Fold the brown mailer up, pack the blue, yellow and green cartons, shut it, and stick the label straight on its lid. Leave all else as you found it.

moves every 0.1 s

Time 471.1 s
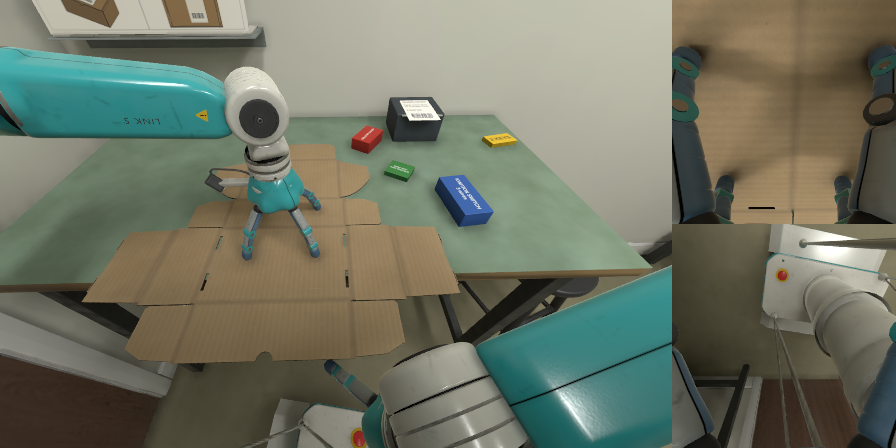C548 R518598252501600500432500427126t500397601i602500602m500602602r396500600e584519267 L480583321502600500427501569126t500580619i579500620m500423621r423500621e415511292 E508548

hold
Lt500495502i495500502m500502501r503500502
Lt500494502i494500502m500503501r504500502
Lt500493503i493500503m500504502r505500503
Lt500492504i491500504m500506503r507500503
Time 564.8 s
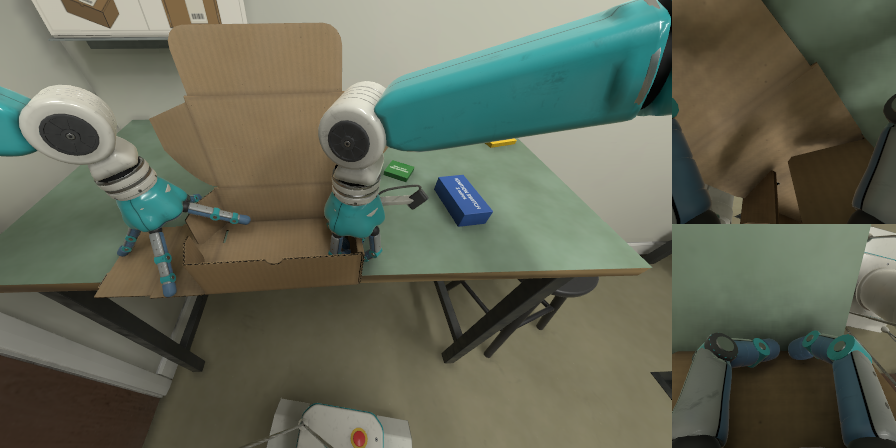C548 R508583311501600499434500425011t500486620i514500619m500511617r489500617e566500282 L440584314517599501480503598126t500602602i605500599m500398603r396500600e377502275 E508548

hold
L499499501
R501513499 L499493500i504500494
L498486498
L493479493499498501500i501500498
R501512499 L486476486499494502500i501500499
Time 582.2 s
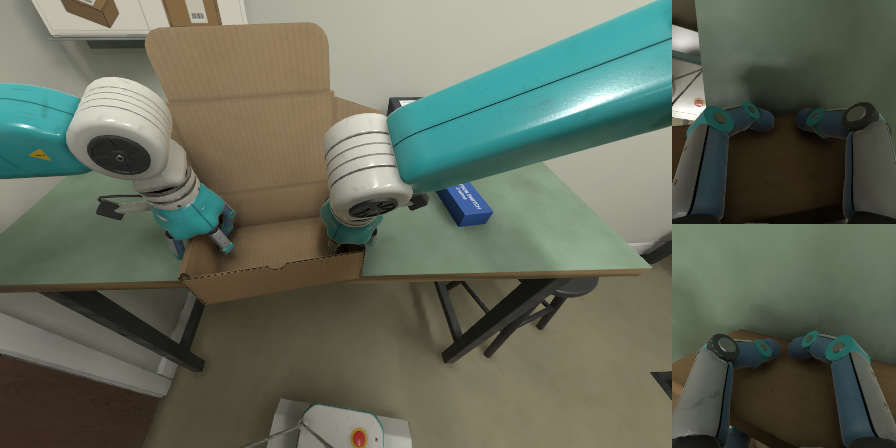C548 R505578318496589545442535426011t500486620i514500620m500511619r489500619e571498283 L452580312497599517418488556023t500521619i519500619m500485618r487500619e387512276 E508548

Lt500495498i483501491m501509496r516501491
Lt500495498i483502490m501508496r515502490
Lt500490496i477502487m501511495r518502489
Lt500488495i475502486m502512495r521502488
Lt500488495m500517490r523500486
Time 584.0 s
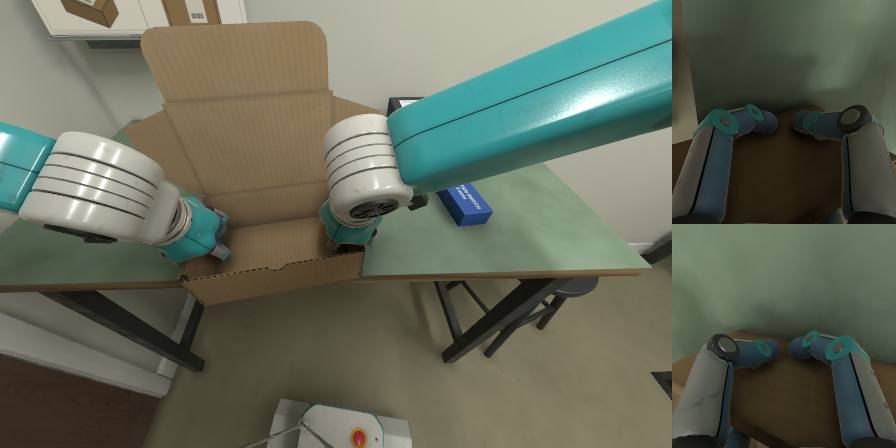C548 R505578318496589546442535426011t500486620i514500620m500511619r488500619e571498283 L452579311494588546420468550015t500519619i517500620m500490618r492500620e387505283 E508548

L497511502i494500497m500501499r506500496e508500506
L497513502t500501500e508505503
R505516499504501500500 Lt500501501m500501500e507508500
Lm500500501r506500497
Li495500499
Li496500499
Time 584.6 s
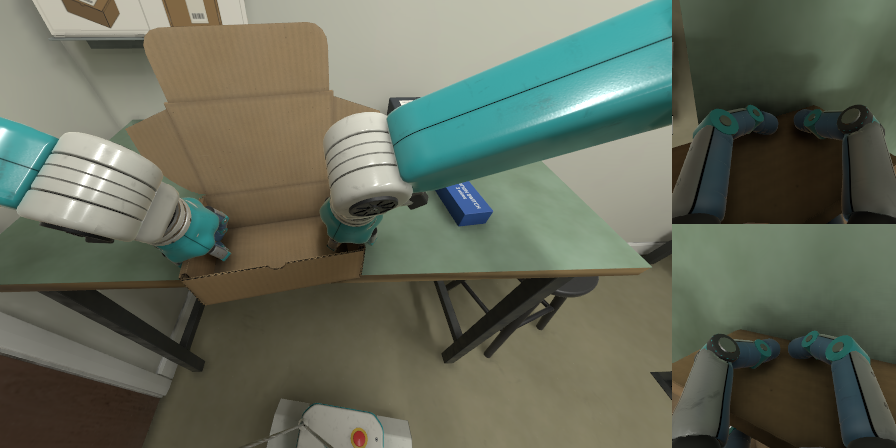C548 R505578318496589545442535426011t500486620i514500620m500511619r489500619e571498283 L452580311495589546420469551018t500520620i516500620m500489619r491500620e388501286 E508548

L498512503m500501499r506500497
L498513503
L498514502e510510500
L498516502e511510501
L498517502e511511501
hold
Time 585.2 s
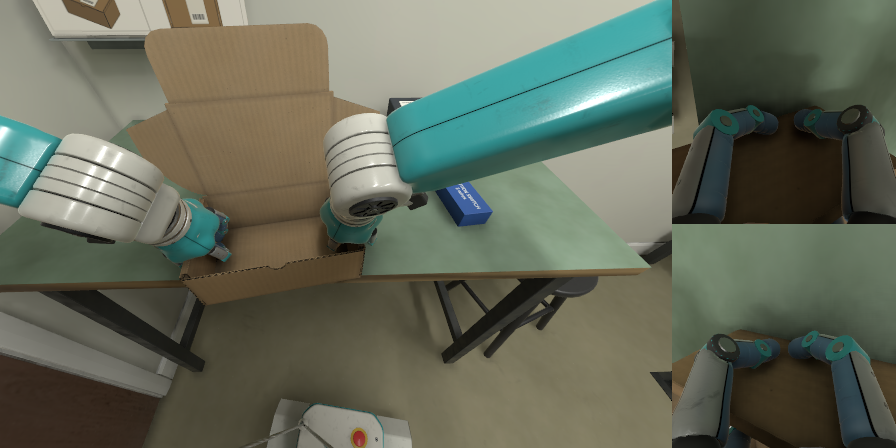C548 R505578319496589545442535426011t500486620i514500620m500511619r489500619e571498283 L452580311496589545420470552018t500520620i516500619m500489618r491500620e389500288 E508548

hold
hold
hold
hold
L498512502
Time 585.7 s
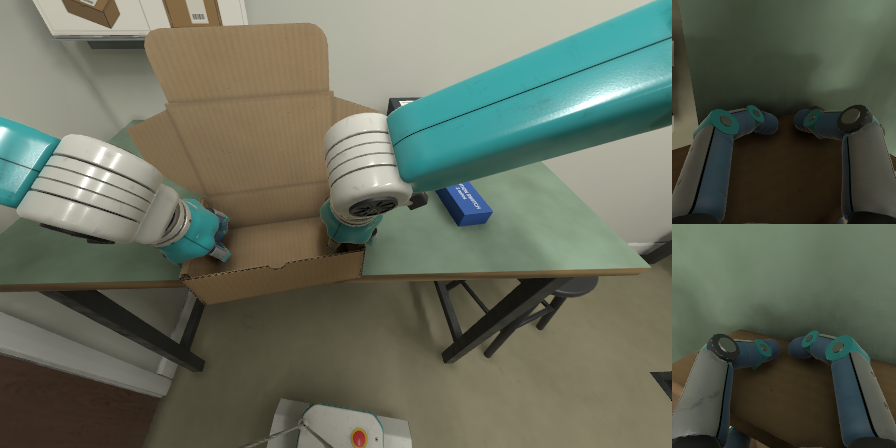C548 R505578319496589545442535426011t500486620i514500620m500511619r489500619e571498283 L452580311496589545420470552018t500520620i516500619m500489618r491500620e389500288 E508548

L498508502
L498504502504495504500r506500497
L498501502504494505500m500501500
L499501502504494506500
L499501503503494505500
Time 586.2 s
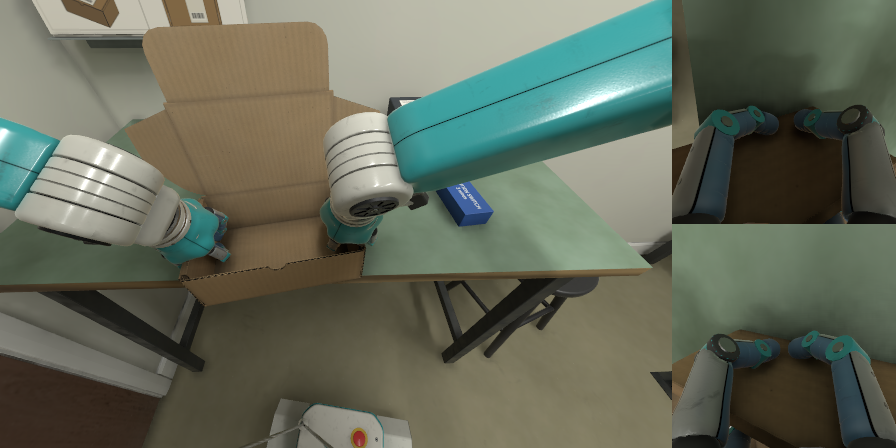C548 R505578318496589545443535426011t500486620i514500620m500511619r488500619e571497283 L452580311493588547420467550019t500520620i515500620m500487619r489500621e389500287 E508548

hold
hold
R500500501500500500500 L501500501500500500500
hold
hold
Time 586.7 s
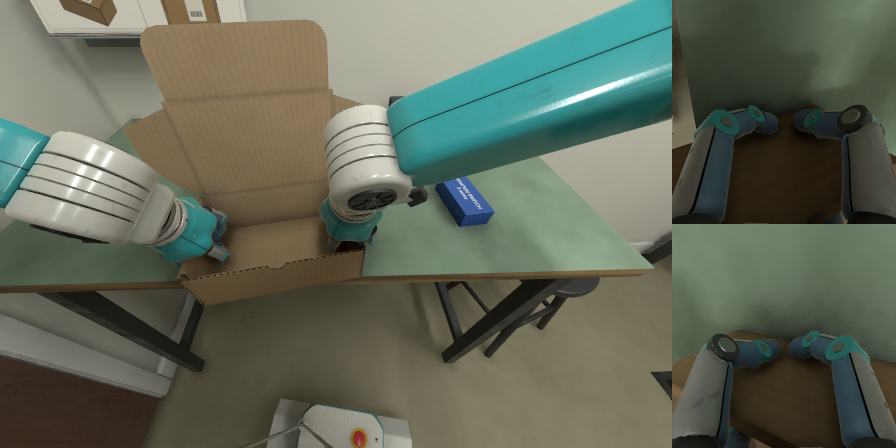C548 R505578318496590544443534425011t500486620i514500620m500511619r489500619e571497282 L452579310496589546420469552019t500520620i516500620m500488619r490500620e388499286 E508548

hold
L500499499
R501502499 L500500500500497502500
R502505498503501500500 L500502500501494504500
R503508498505502501500 L500504501502491506500
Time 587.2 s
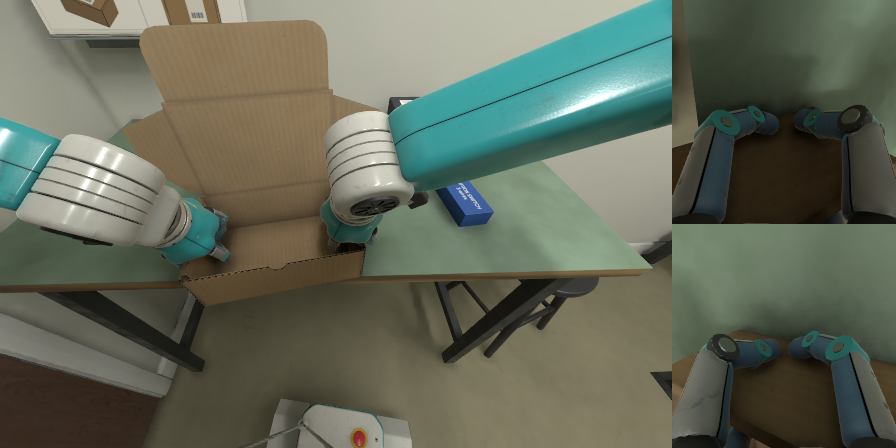C548 R505578318496589546443535426011t500486620i514500620m500511619r488500619e571497283 L452579310493588547420467549019t500520620i515500620m500488619r490500621e390501287 E508548

R500499500499500500500 L500499500500501500500
hold
hold
hold
L500499499501498501500
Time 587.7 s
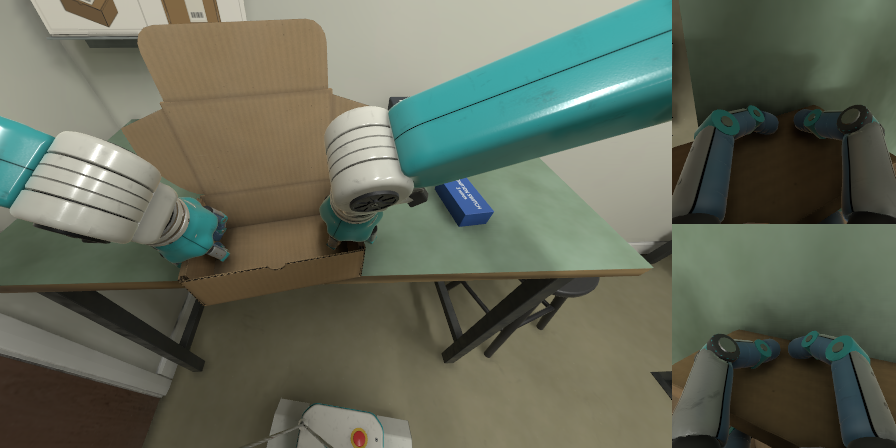C548 R505578318495589544443534425011t500487620i514500620m500511619r488500619e571497283 L452579310494589546420468551019t500520620i516500620m500488619r490500620e389500286 E508548

R500500499 L500500500
R501503499503501500500 L500503500501496503500
R502507498504502500500 L500506500502492505500
R504511498505502500500 L500510501503490506500
R500500501500500500500 L500500501500500500500
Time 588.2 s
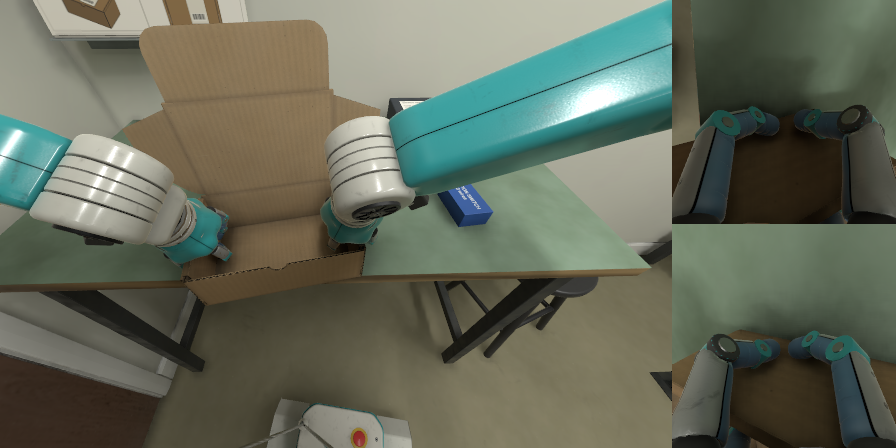C548 R506578319495588547443536426011t500487620i514500620m500511619r488500619e572498283 L452579310491589546419467548019t500520620i514500620m500487619r488500621e391502287 E508548

hold
R500500503 L500500503
hold
hold
hold
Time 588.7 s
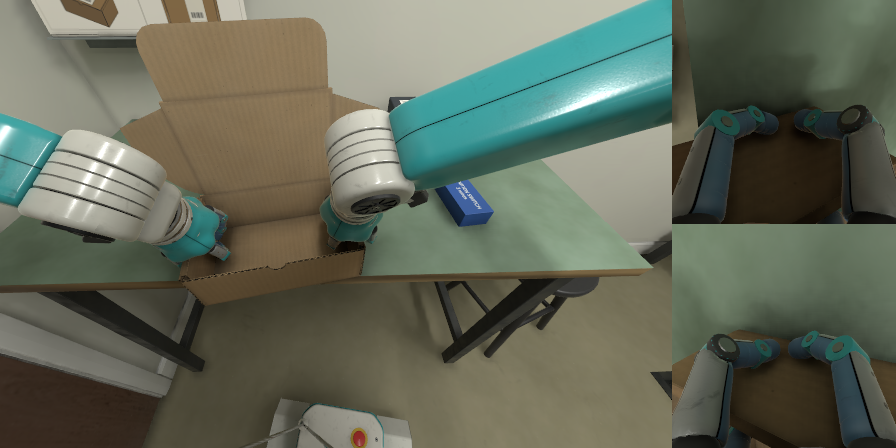C548 R505577319495589546443535426011t500487620i514500620m500511619r488500619e571497283 L452579310492589546419467549019t500520620i515500620m500487619r490500621e389501286 E508548

hold
hold
R501504499502501500500 L500505500502496503500
R502508498504502500500 L500510501503493505500
R504512497504503500500 L500514502503491506500
R504516496504503501500 L500518503504490508500
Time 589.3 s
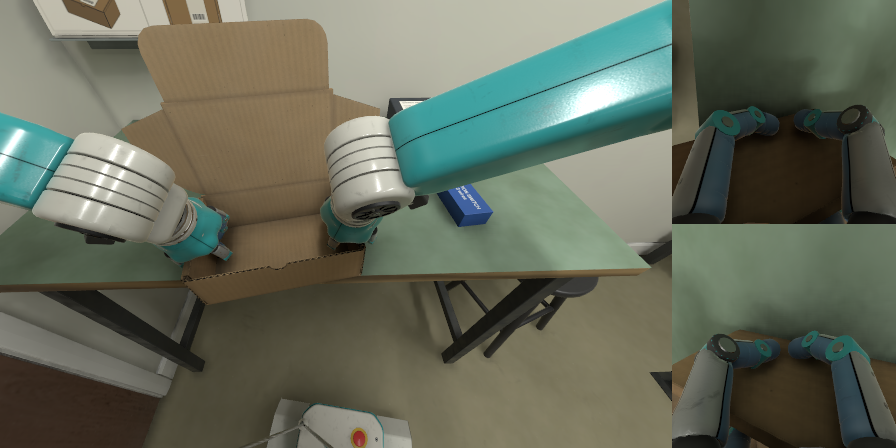C548 R506578319495588548442537427011t500487620i514500620m500511619r488500619e572498283 L452580311489588546419466547019t500520620i514500619m500487619r488500621e391502287 E508548

R505517496 L500519503
R501501503499500500500 L501500503500500500500
hold
R500499503
L500499497
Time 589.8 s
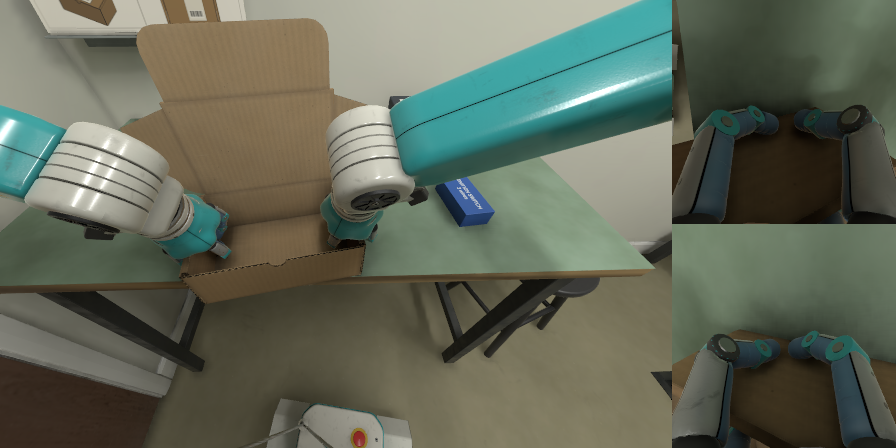C548 R505577319495589545443535426011t500487620i514500620m500511619r488500619e571497282 L452579311491590544419468549019t500520620i515500620m500487619r490500620e389501286 E508548

hold
hold
hold
R500501499502501500500
hold
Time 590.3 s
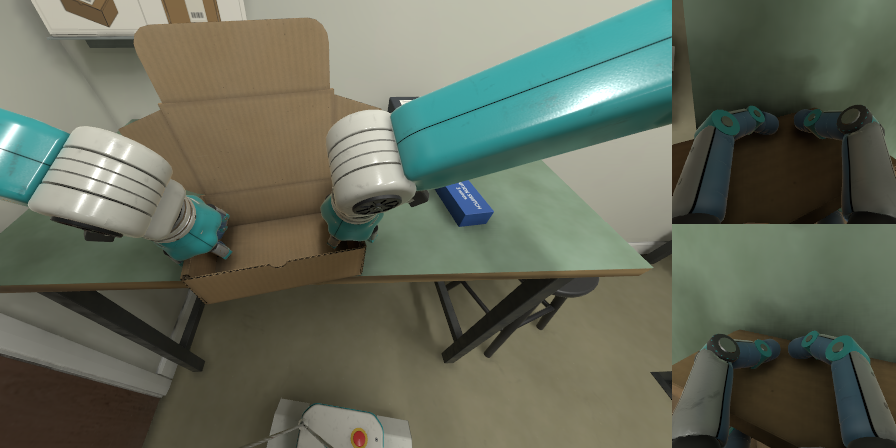C548 R505577319495588547443536426011t500487620i514500620m500511619r488500619e572497283 L452579311490589545419467548019t500520620i515500620m500487619r489500621e390502286 E508548

R500501500
hold
hold
hold
hold
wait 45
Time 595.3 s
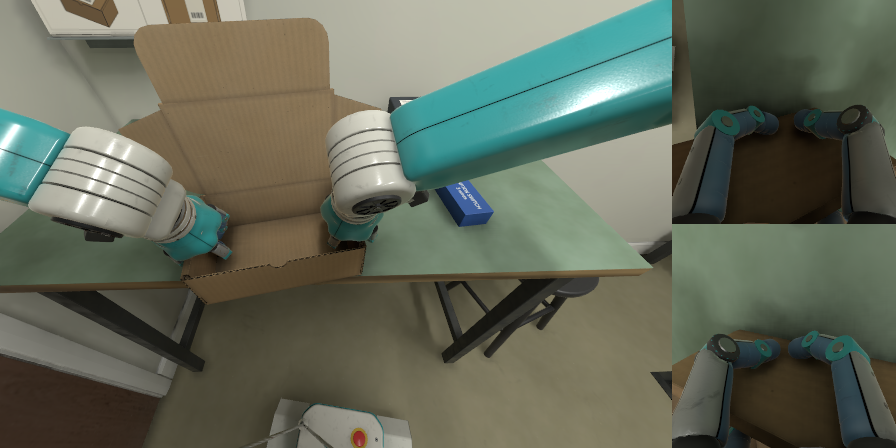C548 R505577319495588547443536426011t500487620i514500620m500511619r488500619e571497283 L452579311490589545419467548019t500520620i515500620m500487619r489500621e390502286 E508548

hold
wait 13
R500500503t500512492i478500486m500482488r518500488 L499500503t500499499i494500497m500504498r510500495
R500500508t500511493i480500487m500484489r517500489 L499500508t500495497i488500494m500510494r515500491
R500499517502500500500t500510494i481500489m500485491r515500491 L499499515501497501500t500494497i488500493m500511494r516500490
R500498523502499500500i482500489m500486491r514500491 L499499520501496501500
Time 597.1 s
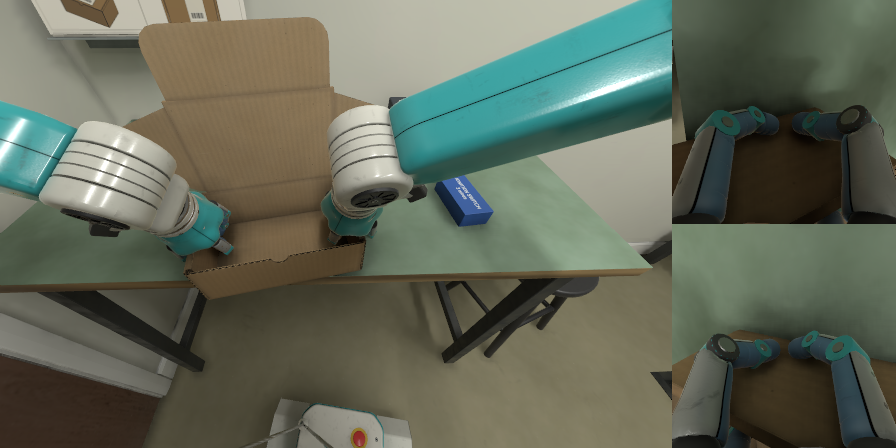C548 R505577322495588546444536426011t500486620i514500620m500511619r488500619e571497283 L452579314490589544419467548015t500517619i515500619m500489619r490500620e390501287 E508548

R501498526t500509495i483500490m500487492r513500492 L499498522501496502500t500497499i488500493
R501498526502500500500i484500490 L499498523501496502500e509496508
R501497526502499500500t500508495m500488492 L499499524501496501500e509496507
R501497526i484500491 L498499523501496501500e508497506
R500497525501499500500 L498499522
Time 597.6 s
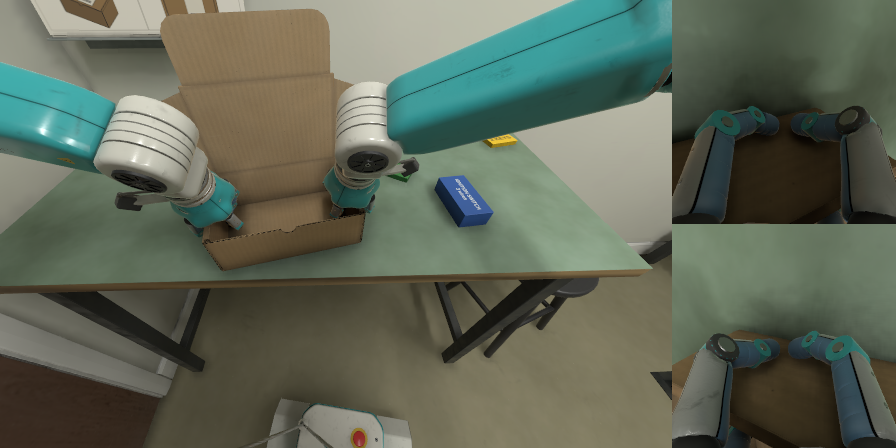C548 R506577336493588547446536424012t500486620i514500620m500511619r488500619e567496283 L452579326488589544417467545014t500517619i515500619m500489619r490500620e394499290 E508548

R500497523i485500491m500488493r512500493 L498499520501497501500t500498499m500510494
R501497518 L498499515
R501497511502500499500 L498499510501497501500
R501497506 L498499505
R501497502501501500500
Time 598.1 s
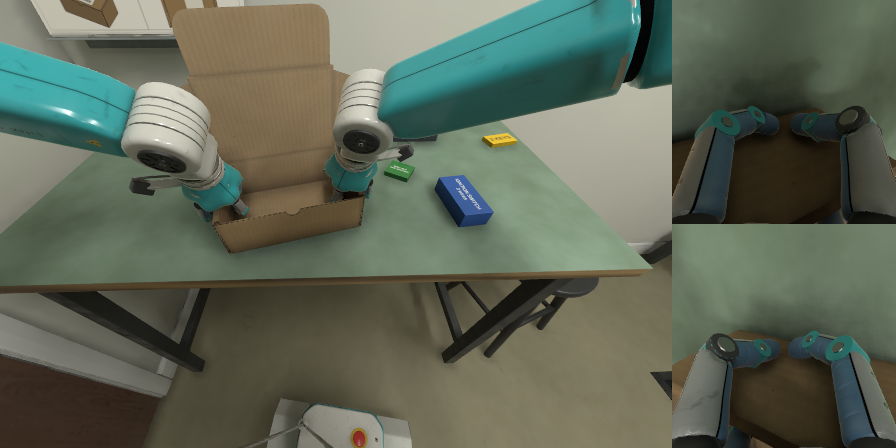C548 R506577344492588547448536423012t500486620i514500620m500511619r488500619e562496283 L452579333487589545416467543015t500517619i515500619m500489619r490500620e396499291 E508548

hold
hold
L500499499500500500500i488499493
Li488499493
R500498500 Li488499493r516499490
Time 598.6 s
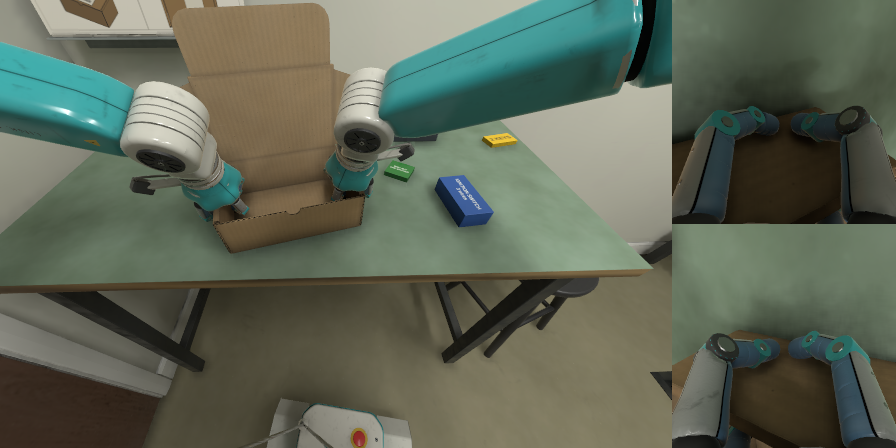C548 R506577344492588547447536423012t500486620i514500620m500511619r488500619e563496283 L453579333488589545416467544015t500517619i515500619m500489619r490500620e396499291 E508548

Li488499493r516499490
L500499499500500500500i488499493r516499490
Li488499493r516499490
Li488499493r516499490
Li488499493r515499490
Rt500507496i486500492m500489493r511500493 Li488499493r515499490
Rt500503498i493500496m500495497r506500497 L499499499500498501500t500499499i494500497m500505497r507500496
Rt500499500i501500500m500501500r499500500 L497499500500497501500t500501500i501500500m500499500r500500501
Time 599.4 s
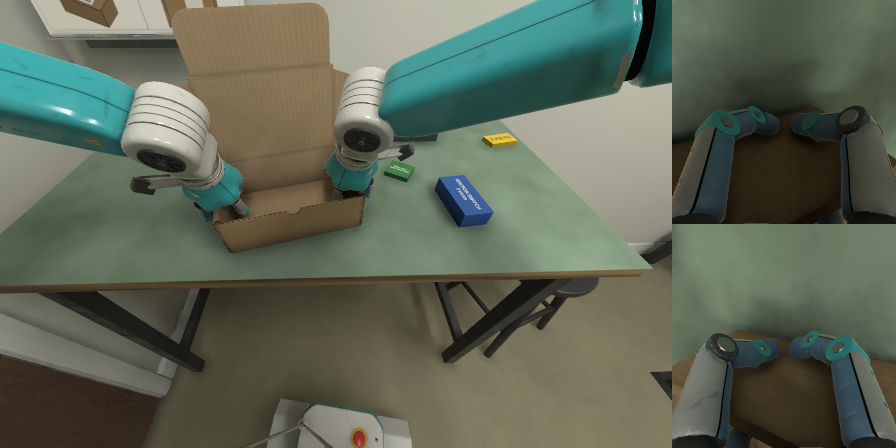C548 R506577344492588547447536423012t500486620i514500620m500512619r488500619e563496283 L453579333488589544417467544015t500517619i515500619m500489619r490500620e396499292 E508548

Rt500498500i502500500m500502500r498500500 L497499500501497501500r499500500
Rt500498500i502500500m500502500r498500500 L497499500501498501500r501500500
Li499500500r501500499
Lt500501500i501500500r500500499
Rt500498500i503500500m500503500r498500500 Lt500502500i502500500m500499499r499500499
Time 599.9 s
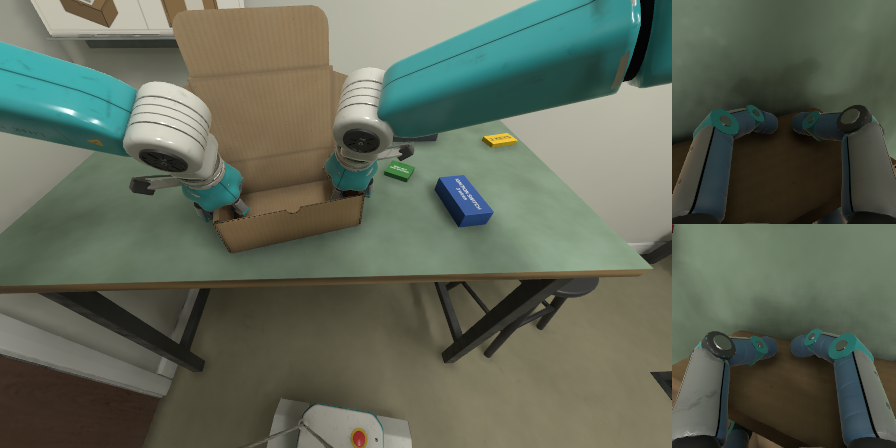C548 R506577344492588547447537424017t500484620i516500621m500515620r485500620e562496283 L452579333487589544416466542018t500518619i516500620m500487619r488500621e396499291 E508548

Lt500501500
Rm500503500r498500499 Lt500498500i501500500
Rt500501500i501500500m500500499r500500499 Lr500500499
R500498499t500495501i506500501m500506501r494500501 L500497500t500501500i502500500m500498500r498500499
R500497499t500495502i504500501m500505502r495500502 L500496499t500499500i499500500m500501500r500500499
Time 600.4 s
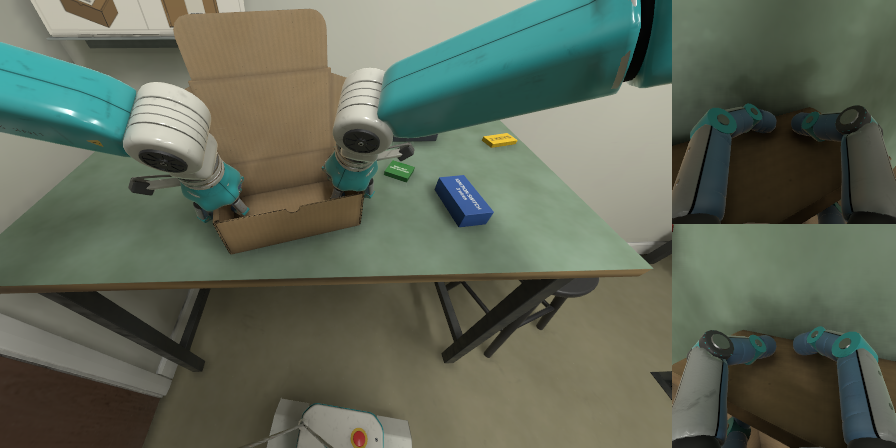C548 R506577344492588547447537424022t500482620i520500621m500517620r482500620e563496283 L452579333486589544416466542019t500517619i518500620m500485619r486500620e396499291 E508548

R500491499499500500500t500490502i508500502m500510503r490500503 L501489498499500500500t500506502i506500502m500490502r488500501
R501482497497500499500t500495502i504500502m500506503r494500503 L501479497496500499500t500505503m500492503r488500502
R502471494494500499500t500493501i507500501m500508501r492500501 L502468494493500498500t500510503i510500502m500488503r486500502
R502463491490500498500t500498501i503500501m500503501r497500501 L504460489490500497500t500506503i505500502m500494503r494500502
R505459486486501498500t500495500i505500500m500506500r495500500 L506456482486500496500t500508502i508500502m500492502r493500502e492472506
